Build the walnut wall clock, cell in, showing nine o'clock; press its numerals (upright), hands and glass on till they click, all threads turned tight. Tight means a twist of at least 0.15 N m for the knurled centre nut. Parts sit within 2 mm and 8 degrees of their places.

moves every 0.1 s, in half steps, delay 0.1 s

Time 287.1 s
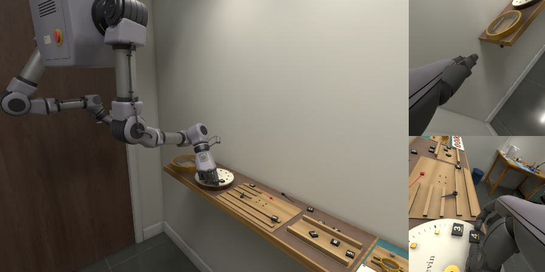C516 R509615459518598504515501401017t515523609i523567610m505543568r488541561l473538555e437549430 L379594546500600500405500468029t556396575i530357596m505347602r480355597l456377585e311534474

R500498500t500503500m500500505r500499504l500499504
R500488500r500499503
R501476496m500500502l500500502
R508466480
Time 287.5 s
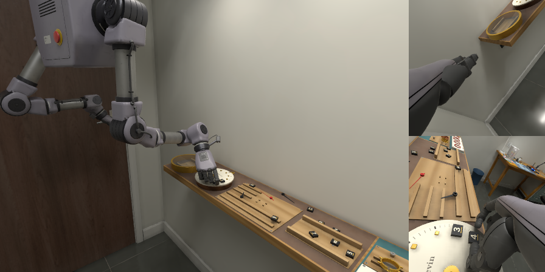C516 R509613459518598504515501401015t515526609i523567610m505543573r489540565l473537559e437549430 L379594546500600500405500468029t556396575i530357596m505347602r480355597l456377585e311534474

R519462456
R533466422499498503500
R544474395497496505500
R550482383496496506500
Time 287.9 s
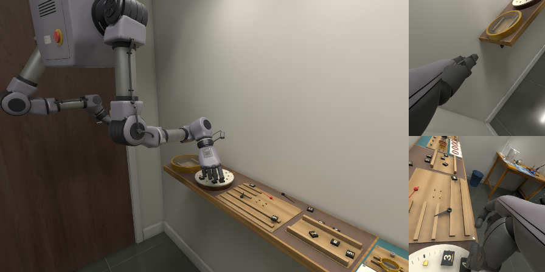C516 R514606448517598504515501401015t515526609i523567610m505544574r489540566l473538560e440548421 L379593546500600500405500468029t556396575i530357596m505347602r480355597l456377585e311533474

R550486383496496506500
R550488383496494508500
R549486381496494508500
R551486378496494508500
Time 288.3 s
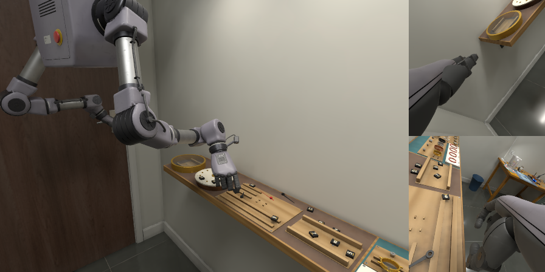C516 R524604423512599501519499402015t515526609i523567610m505544574r489540566l473538560e454538395 L379594546500600500405500468029t556396575i530357596m505347602r480355597l456377585e311533474

R551486380496494508500
R551486380496494508500
R550486383496494508500
R551486380496494508500
